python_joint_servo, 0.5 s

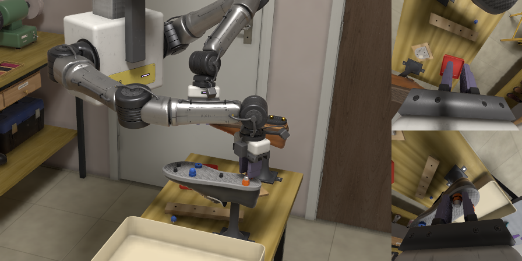R joints 87 10 -80 48 82 -94 -42, 689 -90 222, 0 1 -100, 98 -18 0, 24. L joints 127 12 -123 114 105 -46 46, 442 -21 270, 18 -19 -96, -71 -70 0, 18. Torso joints 313. Base. Camera 1586 -1257 1004, -63 66 -42, 72 70 3
right.servo_j([1.511, 0.167, -1.403, 0.838, 1.426, -1.646, -0.726])
right.gripper.move(0.024)
left.servo_j([2.211, 0.216, -2.143, 1.995, 1.838, -0.800, 0.798])
left.gripper.move(0.018)
torso.move(0.313)
base.move(0.000, 0.000, 0.000)

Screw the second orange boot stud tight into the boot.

right.servo_j([1.522, 0.167, -1.429, 0.836, 1.451, -1.636, -1.833])
